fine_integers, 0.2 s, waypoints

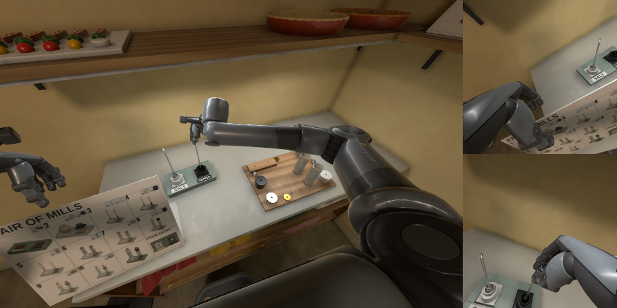R 627 -7 254, 1 34 -94, 100 0 1, 5, tips 17 36 124, 24 58 125, 6 57 125, -13 42 58. L 433 356 337, -34 -9 -94, -90 -26 35, 59, tips 17 -9 124, 27 -85 125, 6 -85 125, -16 -85 121. Base. Head -16 47. Camera 126 -22 677, 66 -19 -73, -28 -96 0
62713,-699,25406,-20383,-20326,-3660,512,1694,3567,12387,2442,5753,12521,560,5704,12501,-1343,4188,5830,43324,35601,33675,22736,-17135,-3194,5942,1657,-878,12386,2699,-8451,12481,560,-8489,12465,-1601,-8501,12068,0,0,0,-2797,8202

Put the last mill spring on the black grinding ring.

62664,-667,22096,-20377,-20319,-3667,0,1778,4278,12150,2439,5309,12398,560,5309,12359,-1320,4108,5871,43347,35590,33671,22736,-17135,-3197,5982,1665,-854,12384,2706,-8470,12481,560,-8509,12468,-1612,-8519,12069,12,-1,-1,-2793,8201
